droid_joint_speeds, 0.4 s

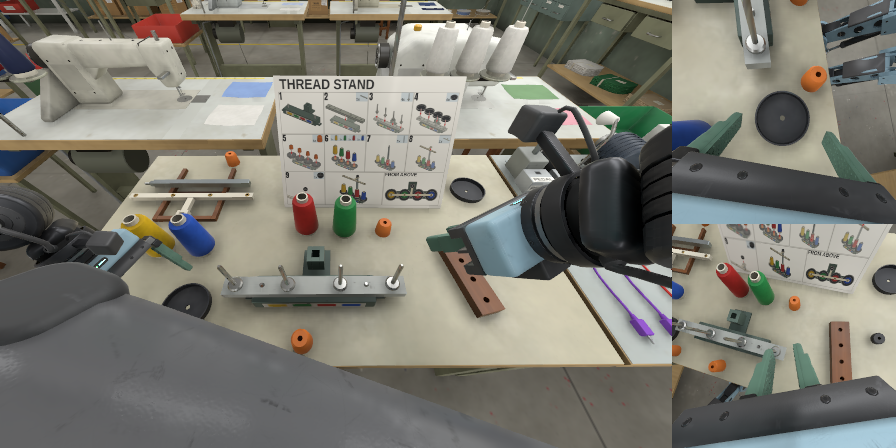R joints 121 40 -70 137 -101 86 52, 412 -73 968, 37 35 -86, 69 -72 0, 26. L joints 140 116 -115 140 -77 80 -69, 253 366 821, -1 -44 -90, -100 4 0, 110. Torso joints 329. Base. Head 17 53. Camera 209 22 1221, 57 17 -80, 29 -96 0

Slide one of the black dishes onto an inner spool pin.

[-0.14, 0.62, 0.16, -0.16, 0.13, -0.08, -0.52, 0.76, 0.00, -0.20, -0.15, -0.07, 0.13, -0.06, -0.32, 0.00, 0.000, 0.000, 0.000, 0.000, 0.00, 0.00]
